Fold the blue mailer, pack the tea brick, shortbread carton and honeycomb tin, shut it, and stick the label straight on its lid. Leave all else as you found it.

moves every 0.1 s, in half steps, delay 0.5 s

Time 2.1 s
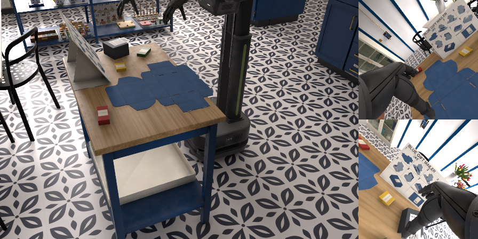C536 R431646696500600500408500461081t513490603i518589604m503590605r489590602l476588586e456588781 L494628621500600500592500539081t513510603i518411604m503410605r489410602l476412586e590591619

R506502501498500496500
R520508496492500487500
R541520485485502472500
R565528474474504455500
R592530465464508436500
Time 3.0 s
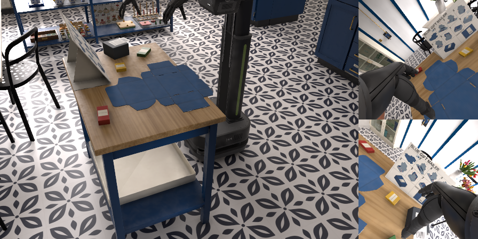C536 R435648694510599495408507461081t513490603i518589604m503590605r489590602l476588586e455589781 L494627620500600500592500539081t513510603i518411604m503410605r489410602l476412586e590591619

R600400460435544345500
R553370475436552332500
R496354498440560320500e515626561
R431358526447566311500e527622571
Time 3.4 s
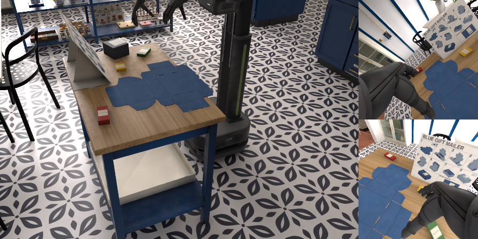C536 R456651685554578469417541462081t513490603i518589604m503590605r489590602l476588586e452599784 L494627620500600500592500539081t513510603i518411604m503410605r489410602l476412586e590591619

R370386558454570302500e540622578
R323434590460570297500e550616585
R299494617465570295500
R297558641473566296500
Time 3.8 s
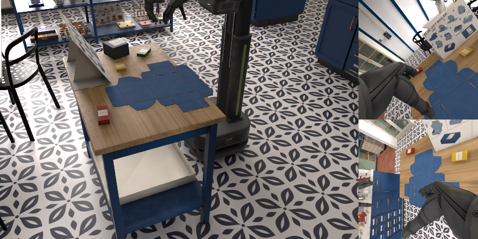C536 R473632677576496435465582455081t513490603i518589604m503590605r489590602l476588586e451617791 L494627620500600500592500539081t513510603i518411604m503410605r489410602l476412586e590591619

R321614656480562301500
R365656663483556307500e583568589
R415678661488552316500e584554583
R468688653491544326500e584540579
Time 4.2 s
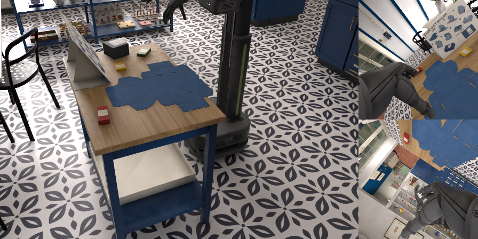C536 R449611686496430429535566433081t513490603i518589604m503590605r489590602l476588586e456635804 L494627620500600500592500539081t513510603i518411604m503410605r489410602l476412586e590591619

R517678639497538337500e577522573
R555658624500532349500e571508568
R584632609502526363500e564498561
R600604593504520379500e557492554
